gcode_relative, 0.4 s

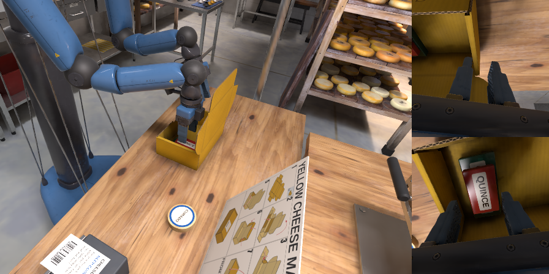R 531 -48 89, 1 0 -100, 8 100 0, 61. L 511 144 131, 44 -8 -89, 28 96 6, 26. Base. Camera 770 -690 643, -20 75 -63, 93 36 13

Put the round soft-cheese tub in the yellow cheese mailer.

T1 G91 G1 X-4.8 Y-62.9 Z15.4 A0.9 B-4.7 C-6.2 S94.0
T2 G91 G1 X13.2 Y26.8 Z11.5 A1.7 B0.7 C-6.3 S25.7
